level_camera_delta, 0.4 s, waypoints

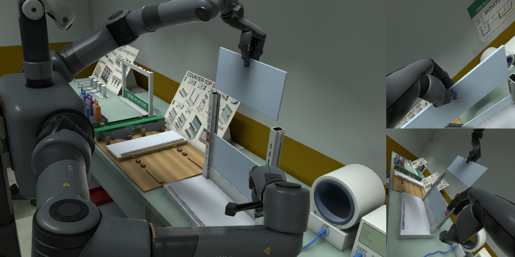R 169 475 701, 3 87 50, 5 -50 87, 50, tips 17 13 124, 27 80 125, 6 80 125, -16 80 121. L 178 256 1072, 2 100 1, -89 2 -45, 0, tips 17 -39 124, 24 -54 125, 6 -53 125, -13 -52 121. Base. Camera 764, 2 41 91, 100 -5 0

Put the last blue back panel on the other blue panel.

R499500500500500500501t500500500i500500500m500500500r500500500 L497510501502506497500t505465482i498523489m500508496r501506498 B500500500
